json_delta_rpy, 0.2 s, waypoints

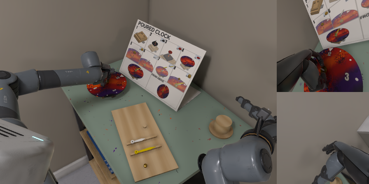R 635 -28 353, 67 73 -16, 70 -68 -21, 96, tips 17 -13 122, 29 106 123, 6 107 125, -18 107 121. L 544 635 52, -2 0 -100, -75 -66 1, 10, tips 17 -28 107, 26 -64 108, 6 -44 70, -13 -41 63. Camera 129 -144 783, 46 57 -68, 77 -63 -1

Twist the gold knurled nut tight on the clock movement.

{"right": {"position": {"x": 0.6, "y": 0.7, "z": -0.2}, "rotation": {"roll": 0.0, "pitch": 0.0, "yaw": -0.1}, "thumb": {"thumb_x": 0.0, "thumb_y": 0.1, "thumb_z": 0.0}}, "left": {"position": {"x": 1.5, "y": 3.0, "z": -1.2}, "rotation": {"roll": -0.3, "pitch": -0.4, "yaw": -19.0}, "grip": 0.00, "thumb": {"thumb_x": 0.1, "thumb_y": -5.8, "thumb_z": -2.1}, "index": {"index_x": -1.0, "index_y": 5.1, "index_z": -2.2}, "middle": {"middle_x": 0.0, "middle_y": 0.1, "middle_z": -2.0}, "ring": {"ring_x": 0.1, "ring_y": -0.6, "ring_z": -0.9}}}
